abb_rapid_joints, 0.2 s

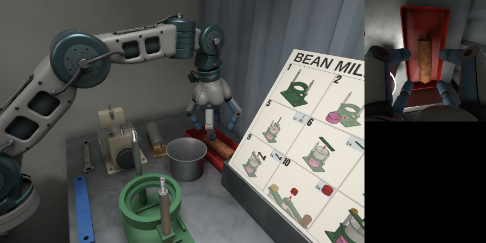R joints 26 -24 43 52 0 75 45, 748 -85 103, 18 0 -98, 68 -72 12, 80, tips 0 -50 157, 49 0 157, 0 49 157, -50 0 158. Torso joints 518. Base. Camera 366 -527 431, 45 75 -48, 85 -52 -2
MoveAbsJ [25.6,-24.2,42.5,52.4,-0.1,74.9,45.1], vmax, fine, tool0;
g_MoveTo 80.4;
Set_thumb [0.0,-50.2,157.4];
Set_index [49.2,0.0,157.4];
Set_middle [0.0,49.2,157.2];
Set_ring [-50.3,0.0,157.6];
Set_torso [518.3];
Set_base [0.0,0.0,0.0];

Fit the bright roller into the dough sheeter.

MoveAbsJ [24.9,-28.2,36.4,59.6,2.9,76.9,49.9], vmax, fine, tool0;
g_MoveTo 80.8;
Set_index [49.1,0.0,157.4];
Set_middle [0.0,49.3,157.2];
Set_ring [-49.8,0.0,157.5];
